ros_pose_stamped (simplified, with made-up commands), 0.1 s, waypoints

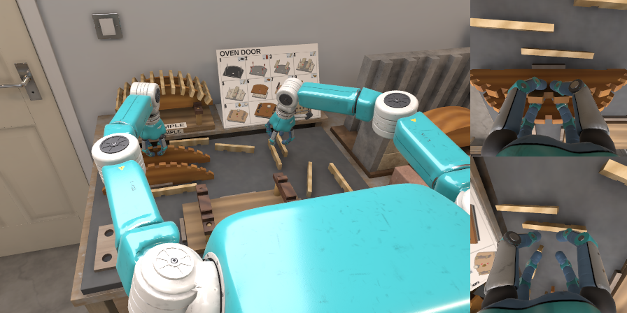R 637 -124 902, 25 -2 -97, -64 75 -18, 37, tips 0 -25 123, 25 0 123, 0 25 123, -25 0 123. L 649 298 903, 5 0 -100, 71 -71 3, 13, tips 0 12 122, 13 0 122, 0 -15 122, -14 0 122. Base. Camera -180 244 1551, 74 -19 -64, -23 -97 3
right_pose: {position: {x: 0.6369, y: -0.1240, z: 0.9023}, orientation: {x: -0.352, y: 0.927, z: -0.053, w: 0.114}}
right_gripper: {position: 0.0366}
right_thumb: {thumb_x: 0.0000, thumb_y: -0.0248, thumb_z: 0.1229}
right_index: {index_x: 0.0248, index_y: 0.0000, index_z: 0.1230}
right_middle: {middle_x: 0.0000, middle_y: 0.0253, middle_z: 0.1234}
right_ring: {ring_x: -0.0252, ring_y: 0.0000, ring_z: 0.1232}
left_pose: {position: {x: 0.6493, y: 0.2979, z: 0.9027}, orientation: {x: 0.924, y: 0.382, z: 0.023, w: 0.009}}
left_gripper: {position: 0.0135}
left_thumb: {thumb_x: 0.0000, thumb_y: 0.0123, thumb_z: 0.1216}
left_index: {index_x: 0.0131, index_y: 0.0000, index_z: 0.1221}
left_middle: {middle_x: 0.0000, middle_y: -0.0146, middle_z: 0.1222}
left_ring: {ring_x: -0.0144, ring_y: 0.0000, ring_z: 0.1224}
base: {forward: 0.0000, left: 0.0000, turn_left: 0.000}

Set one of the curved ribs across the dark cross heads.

right_pose: {position: {x: 0.6371, y: -0.1238, z: 0.9023}, orientation: {x: -0.352, y: 0.927, z: -0.053, w: 0.114}}
right_gripper: {position: 0.0370}
right_thumb: {thumb_x: 0.0000, thumb_y: -0.0255, thumb_z: 0.1234}
right_index: {index_x: 0.0251, index_y: 0.0000, index_z: 0.1231}
right_middle: {middle_x: 0.0000, middle_y: 0.0256, middle_z: 0.1235}
right_ring: {ring_x: -0.0256, ring_y: 0.0000, ring_z: 0.1233}
left_pose: {position: {x: 0.6492, y: 0.2964, z: 0.9242}, orientation: {x: 0.923, y: 0.383, z: 0.026, w: 0.011}}
left_gripper: {position: 0.0000}
left_thumb: {thumb_x: 0.0000, thumb_y: -0.0149, thumb_z: 0.1003}
left_index: {index_x: -0.0240, index_y: 0.0000, index_z: 0.0869}
left_middle: {middle_x: 0.0000, middle_y: 0.0223, middle_z: 0.0883}
left_ring: {ring_x: 0.0244, ring_y: 0.0000, ring_z: 0.0865}
base: {forward: 0.0002, left: 0.0000, turn_left: 0.000}
